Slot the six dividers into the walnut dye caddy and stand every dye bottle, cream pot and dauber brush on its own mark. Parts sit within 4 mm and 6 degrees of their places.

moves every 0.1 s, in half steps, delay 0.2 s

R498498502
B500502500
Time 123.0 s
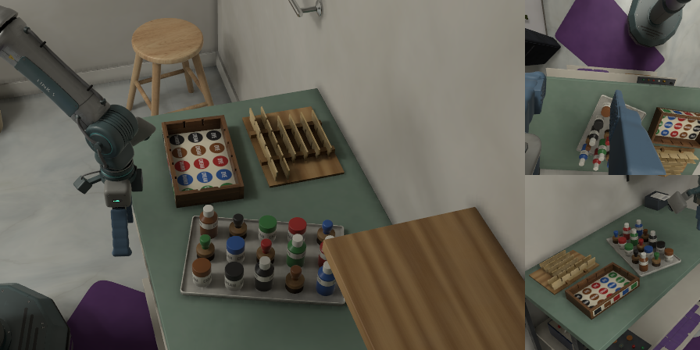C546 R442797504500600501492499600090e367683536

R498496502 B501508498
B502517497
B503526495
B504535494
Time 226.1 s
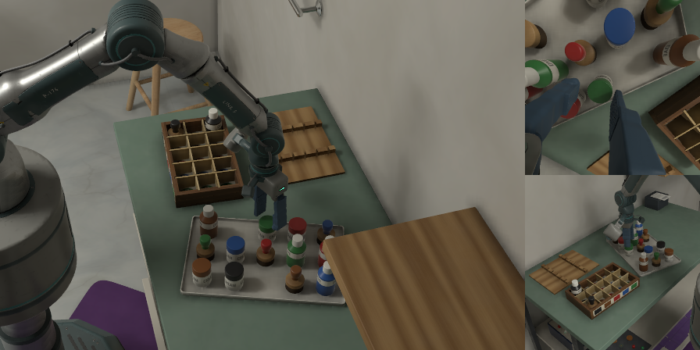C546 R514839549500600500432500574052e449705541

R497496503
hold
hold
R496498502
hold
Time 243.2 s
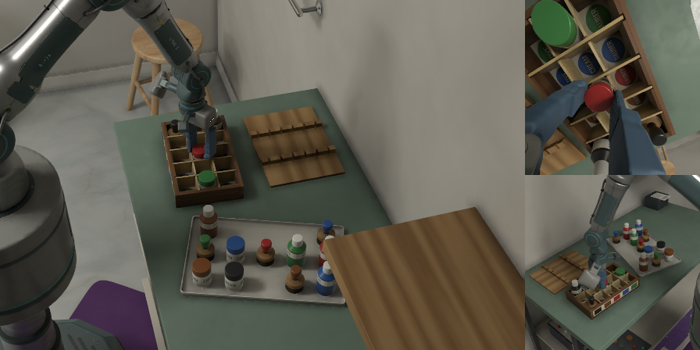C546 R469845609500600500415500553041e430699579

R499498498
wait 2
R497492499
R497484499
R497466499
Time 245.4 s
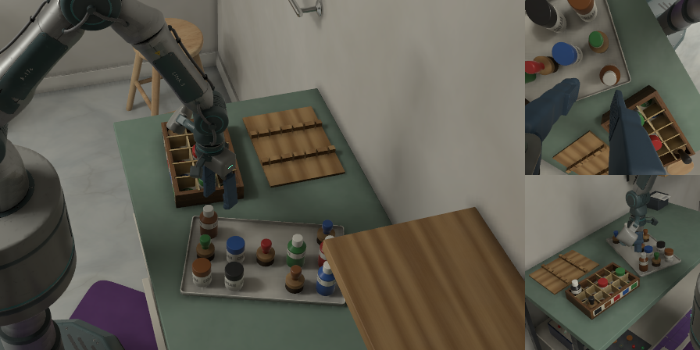C546 R484828551500600501425499566052e431685542

R527526392499508499500
R524532398499508499500
R522532409497506500500
R516532432497506500500
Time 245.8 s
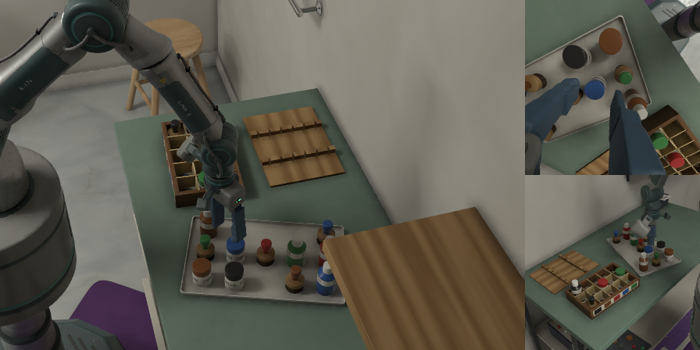C546 R490831529500600501429499570052e436688529

R509532456
R502520480
R498506493
hold
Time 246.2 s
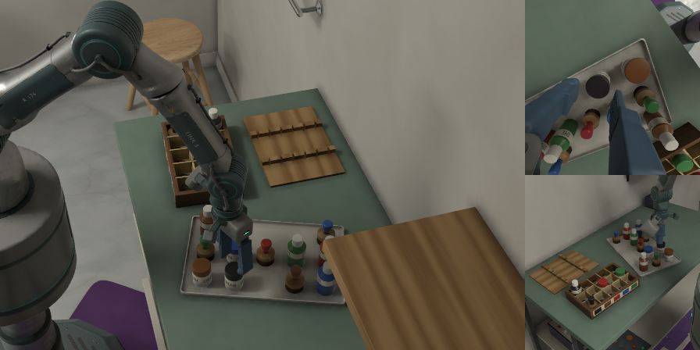C546 R494838514499600501432499573052e441695521

hold
hold
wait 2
R497496503
R496496504
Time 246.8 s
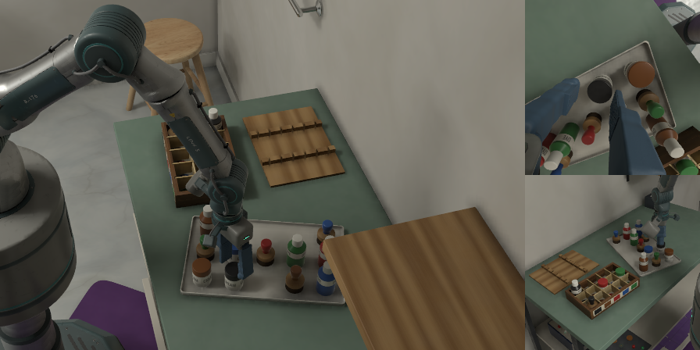C546 R495839513500600500432500573052e442696520

hold
hold
hold
R499504499
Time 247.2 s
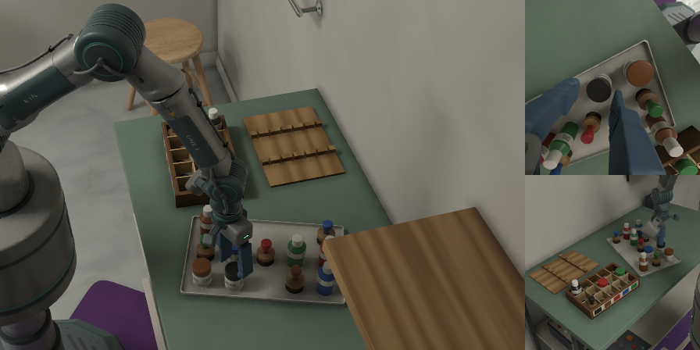C546 R494839514500600500432500573052e442695520

R499512499
R497520500
R497522500
R497520500
R499516499
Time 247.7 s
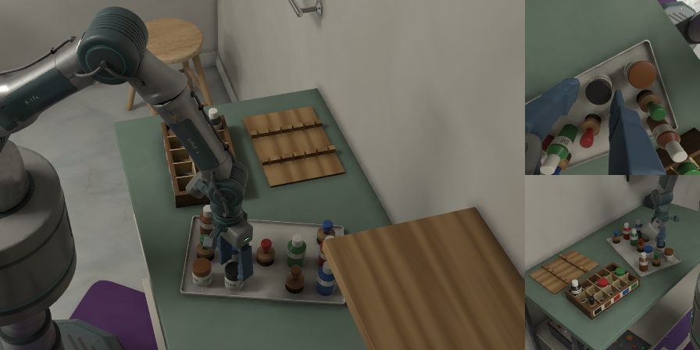C546 R494842513500600500432500573052e443697520

R501508499
R501504499
hold
hold
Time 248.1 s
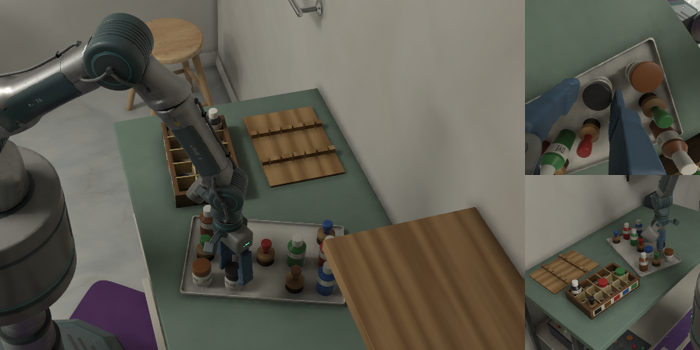C546 R495845513500600500432500573052e445700520

hold
R497498500501500499487
hold
hold
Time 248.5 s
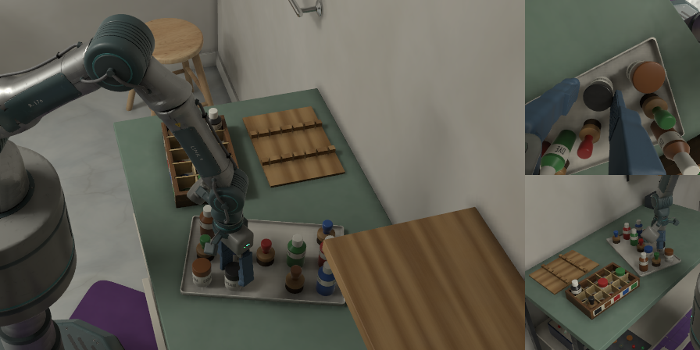C546 R495846513500600500432500573052e445700520

hold
hold
hold
R496478502499500499497
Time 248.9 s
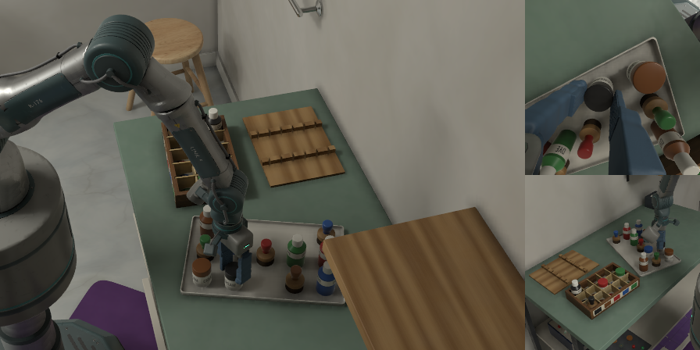C546 R495846513500600501432500573041e445700519

R494456503
R495428512500502500500
R494416521
R490414540500502500500
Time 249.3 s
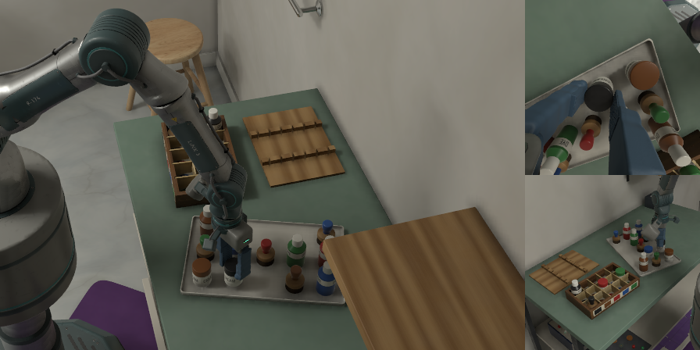C546 R495841513501600500432501573041e443697520

R484422559500504500500
R478438580500506500500
R475452596500506500500
R473462607500506500500
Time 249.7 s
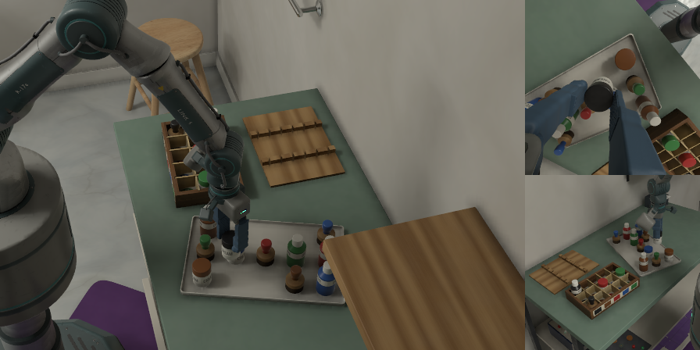C546 R493825522501600500434500575041e434687525

R473466611500506500500
R471476612500506500500
R471488614502506501500
R470498615502506501500
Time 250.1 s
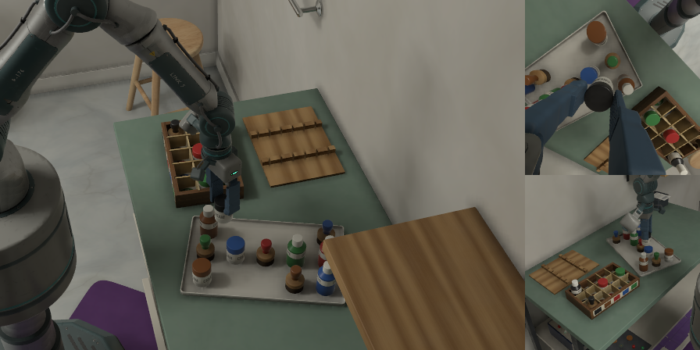C546 R488818544501600499437501578041e427681536

R472502616503506500500
R472508615503506500500
R471510614503508500500
R470512615500508500500
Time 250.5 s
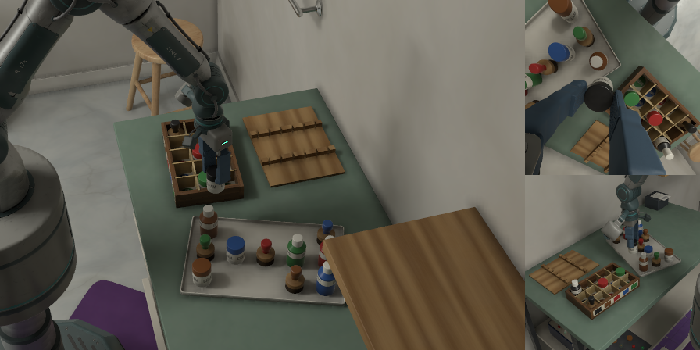C546 R482818566500600499441501581041e424680547

R472510615500506500500
R472512614503506499500
R472512614503506499500
R472512614503506499500
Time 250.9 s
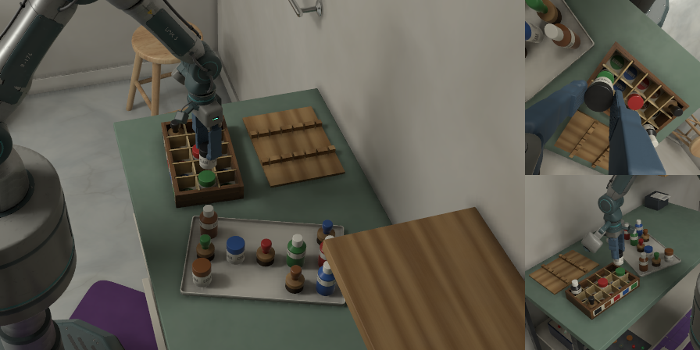C546 R477821589500600499445501583041e423682560

R471510615502506501500
R473512613503508499500
R474514611501508498500
R475520604501506498500
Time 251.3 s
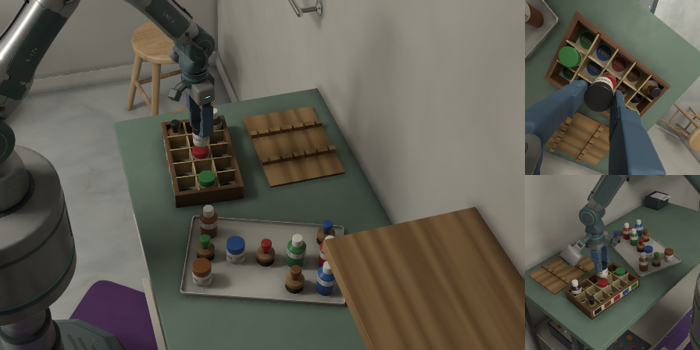C546 R471823612500600499449501586041e421687572

R477524595502504501500
R481530570502504501500
R488530546
R493520521
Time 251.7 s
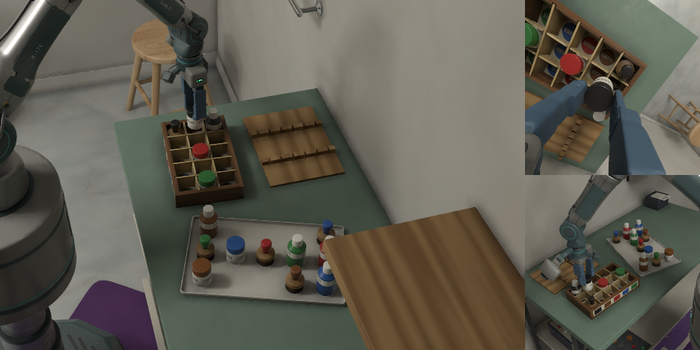C546 R466828633500600499452501588041e419694585

hold
hold
hold
hold
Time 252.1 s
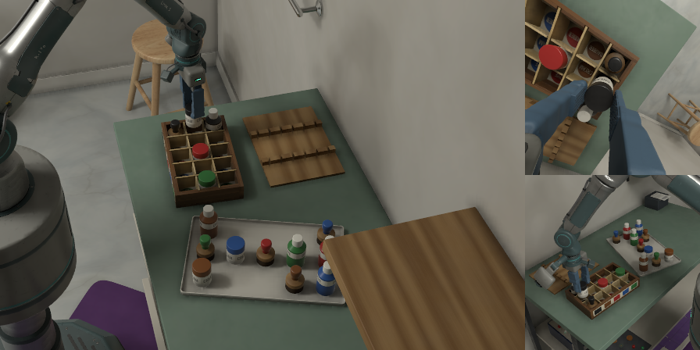C546 R465832637500600499453501588041e420698589

hold
R501496494
hold
hold
hold
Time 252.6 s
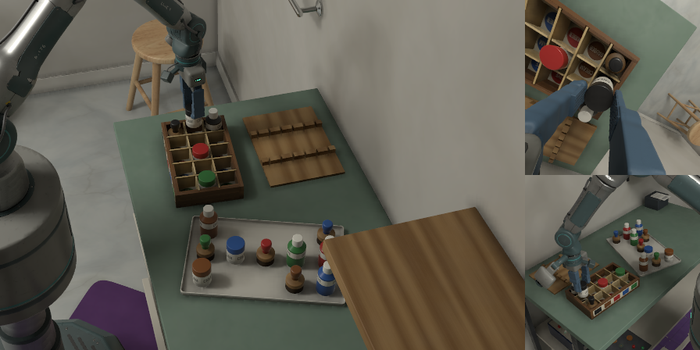C546 R465832637500600500453500588041e420698589

R501504498502500501500
R501512498
R500516496
R499518497
R499524497
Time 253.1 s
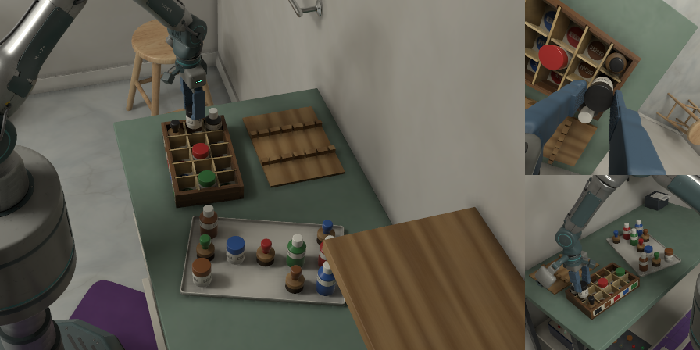C546 R465833637500600500453500588041e421699589

R498534499
R498538499
R498534499
R499524497
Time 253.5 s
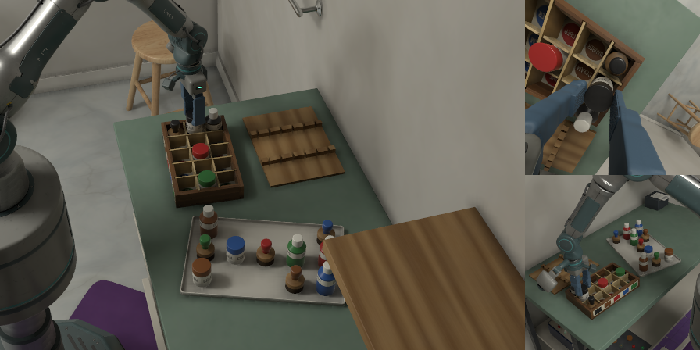C546 R466839637500600500453500588041e422702591

R499514497
R499506497
hold
hold
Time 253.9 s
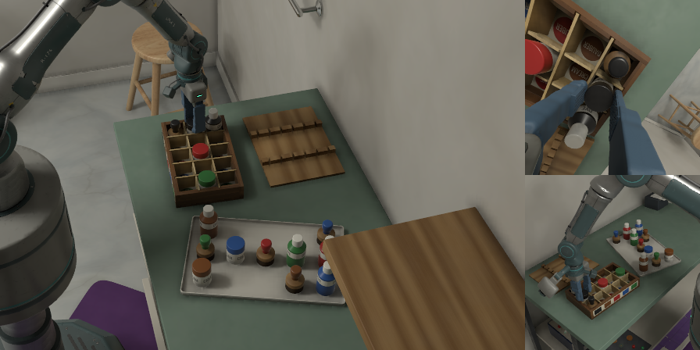C546 R466845637500600500453500588041e424706593

R499498497502500501511
hold
hold
hold
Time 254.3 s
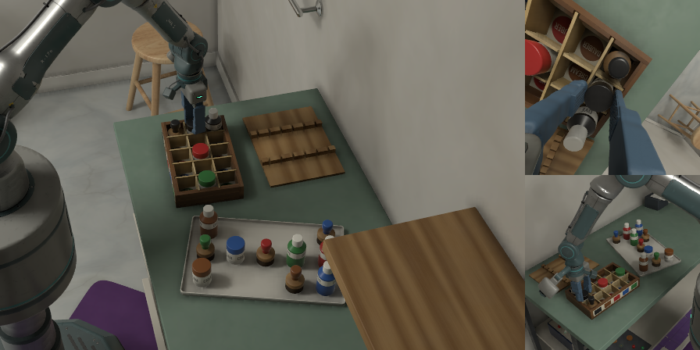C546 R465845637499600501453499588041e424706593

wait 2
R498492499
R497484501
R498466499
R497452492
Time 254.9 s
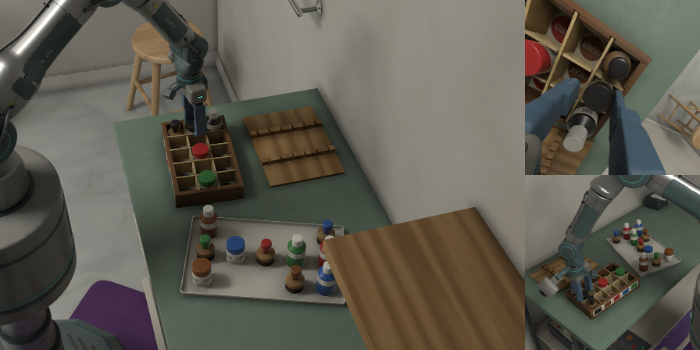C546 R465845637499600501453499588052e424706593

R500450473
R504460450500498500500
R507474422500494500500
R507482404500494500500
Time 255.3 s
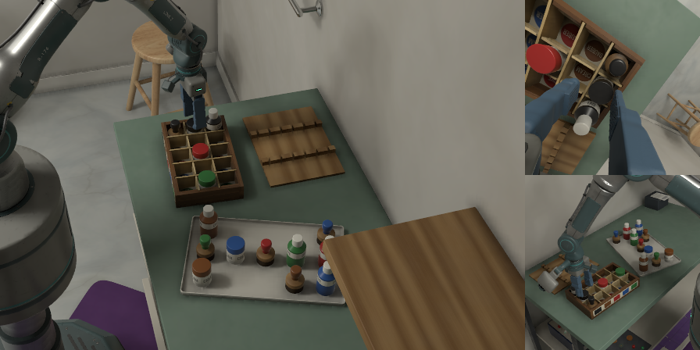C546 R465837635499600501453499588052e422700590

R507486390500494500500
R507486385498494499500
R509488383498492499500
R509488382497492501500
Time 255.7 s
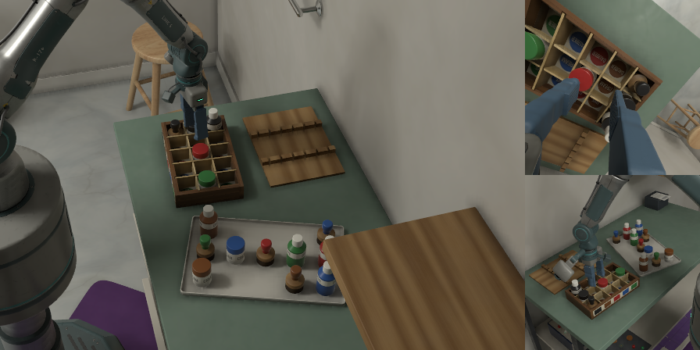C546 R467833618500600502450498587052e423693579

R508488383497492501500
R509486385498494499500
R509486384498494499500
R508488383497494501500
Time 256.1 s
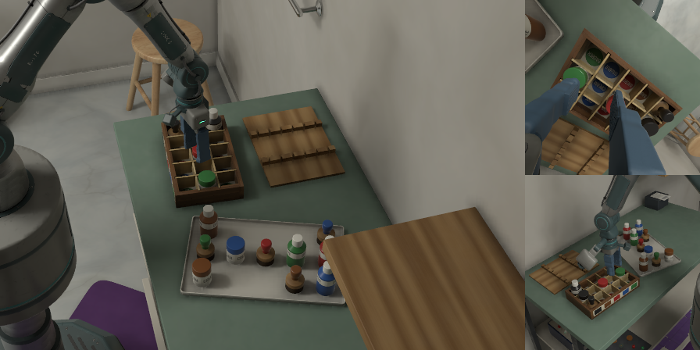C546 R469831595500600501445499584052e425687567

R507490384497492501500
R507492385497492500500
R507494384498494499500
R509498384498494499500
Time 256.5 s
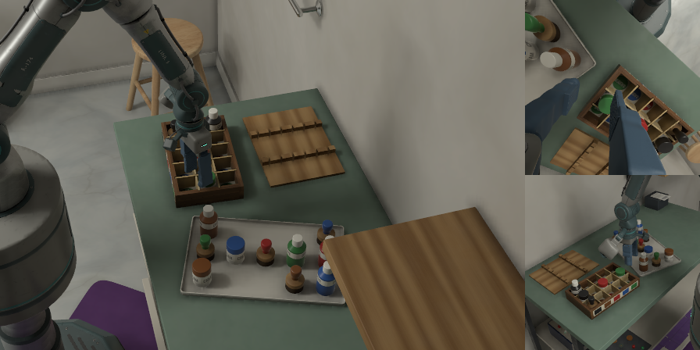C546 R471829571500600501441499581052e426683554

R508506383498494499500
R508512385497492500500
R508516387497492500500
R509516388497494500500
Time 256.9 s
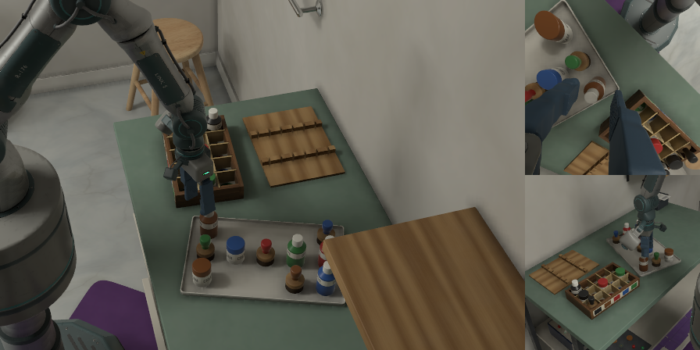C546 R473829548500600501437499578052e427681540

R507518393498494499500
R506522405498494499500
R504530429
R503532455497498500500
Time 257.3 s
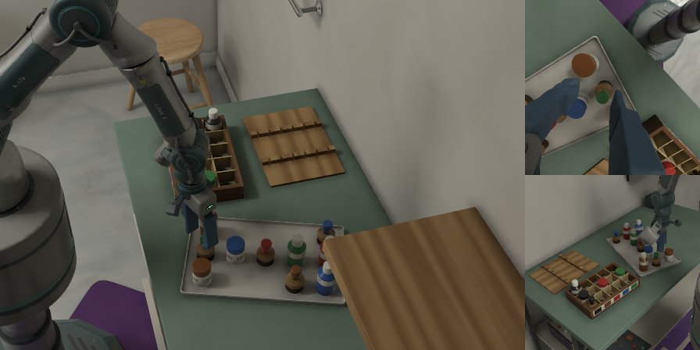C546 R475833526500600501434499575052e431684527

R499522480
R500508494
hold
hold
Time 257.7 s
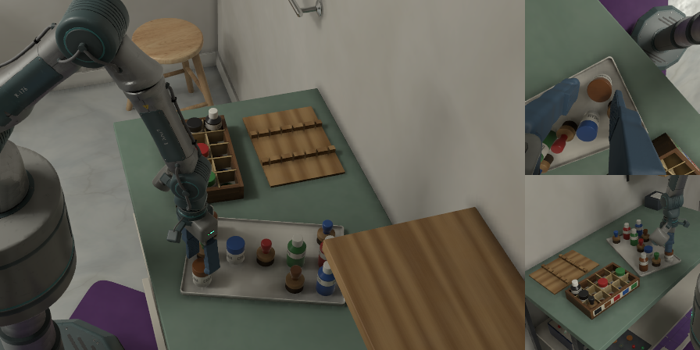C546 R476839515500600500432500573052e435688521

hold
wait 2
R494496503
hold
hold
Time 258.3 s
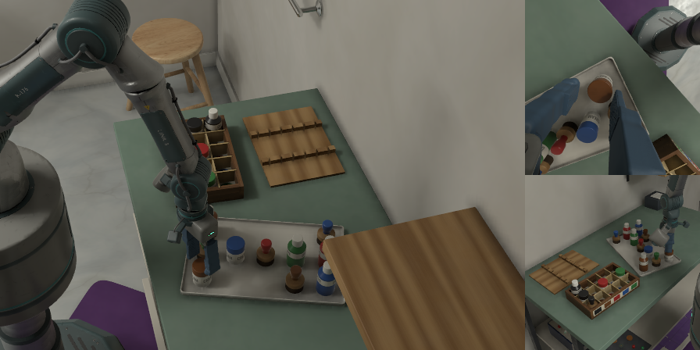C546 R476839515500600500432500573052e435689521

hold
R499506501
R499512501
R499520501
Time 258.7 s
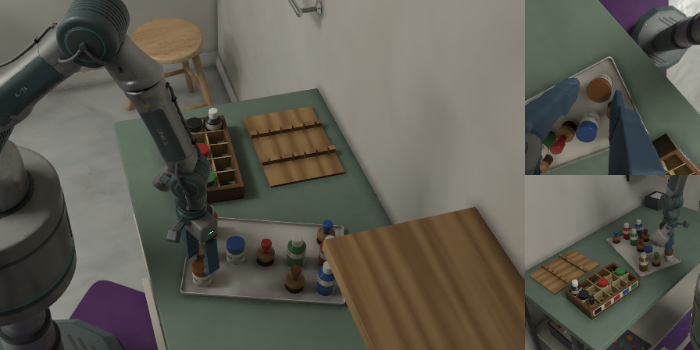C546 R476839516500600500432500573052e435688521

R500520500
R499520499
R499516499
R499510499
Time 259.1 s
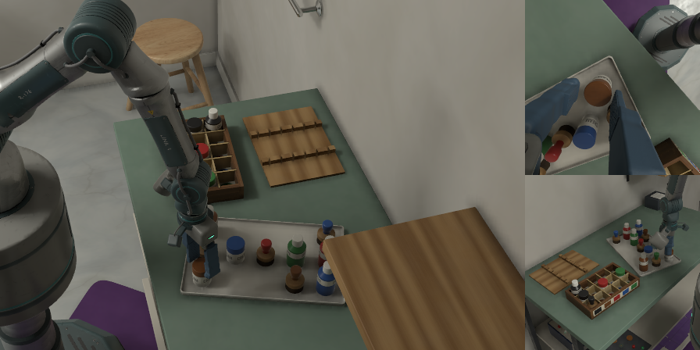C546 R476843516500600500432500573052e438691521

R499506499
hold
hold
hold
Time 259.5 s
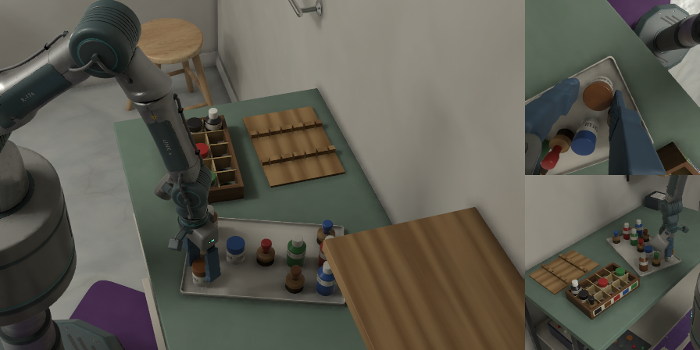C546 R476846515500600500432500573052e440693520

R497496500500500500487
hold
hold
R499498501
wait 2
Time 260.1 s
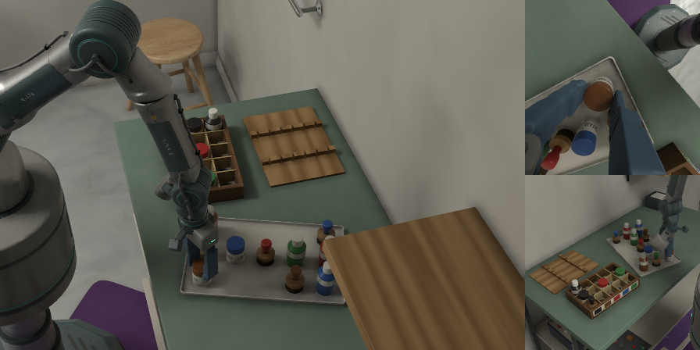C546 R476846515500600500432500573042e440693520

R497498500500500500497
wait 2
R497480500
R497458503
R496430510501498499500
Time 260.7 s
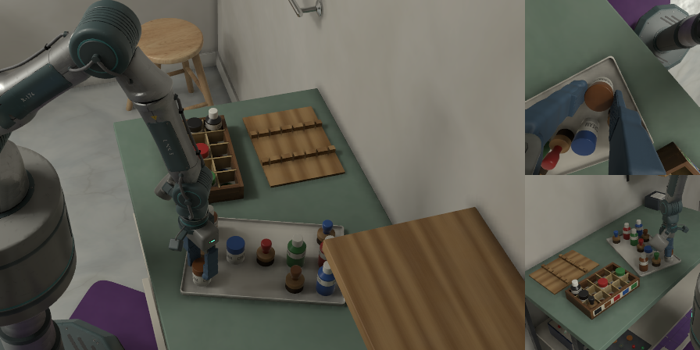C546 R476846515500600500432500573041e440693520

R494414519500496500500
R495408531500492500500
R494414544500490500500
R491432569500486500500
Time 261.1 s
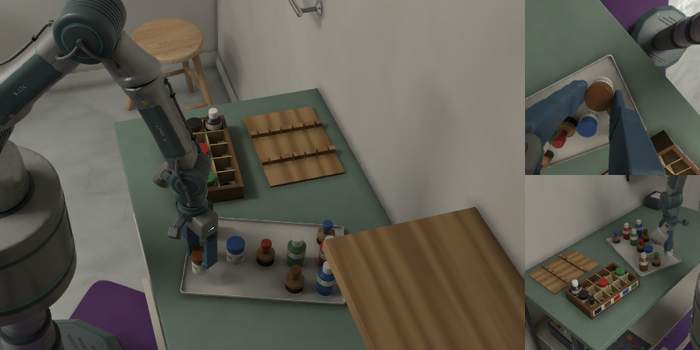C546 R476834517500600500431500573041e432685522

R488448588500482500500
R487464606500478500500
R485474611500476500500
R484486615501474502500
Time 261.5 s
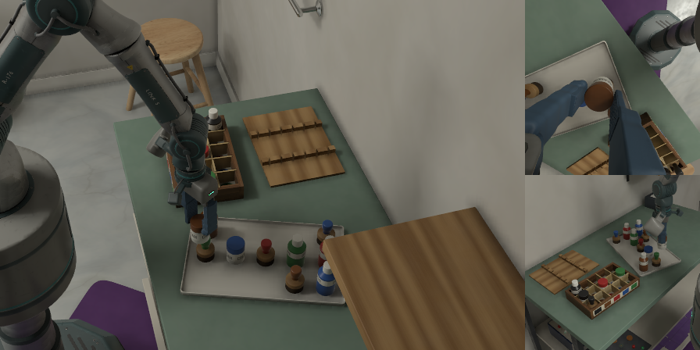C546 R474821530500600500425500566041e422677530

R485494615501474502500
R487502617502474499500
R485506619502476499500
R486508617502476499500
